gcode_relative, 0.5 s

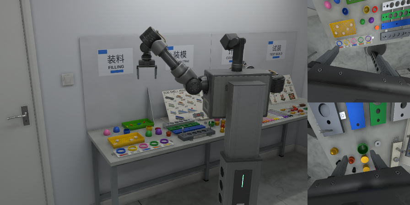R 593 -26 933, 0 0 -100, 90 43 0, 66. L 357 523 1286, 0 0 -100, 0 -100 0, 110. Base. Camera -1549 627 1660, 96 -8 -28, -8 -100 0

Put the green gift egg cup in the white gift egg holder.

T1 G91 G1 X16.8 Y-9.7 Z-57.5 A0.0 B0.3 C-10.2 S65.6
